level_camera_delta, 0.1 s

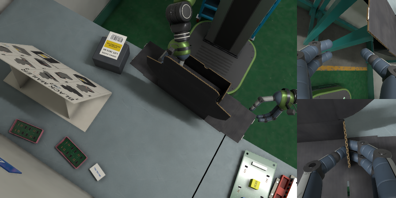R 81 957 437, -43 73 -53, -79 -1 62, 0, tips 0 -5 144, 12 8 145, -12 9 146. L 472 1047 292, -75 57 -34, -66 -60 45, 50, tips 0 34 145, 12 -32 146, -12 -33 147. Base. Camera 1812, 1 95 32, 100 -1 0

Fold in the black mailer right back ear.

R500504500501500499500t500526483i500477488m500475486 L497501494500499501501t500500500i500500500m500500500 B500500500
